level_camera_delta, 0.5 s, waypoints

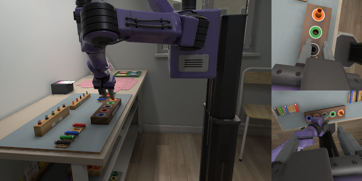R -213 6 899, 0 100 0, 13 0 99, 94. L -143 281 945, 8 83 56, 99 1 -14, 26. Base. Camera 1183, -1 26 96, 100 3 0

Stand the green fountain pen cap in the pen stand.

R500500500 L468503392456557518500 B500500500
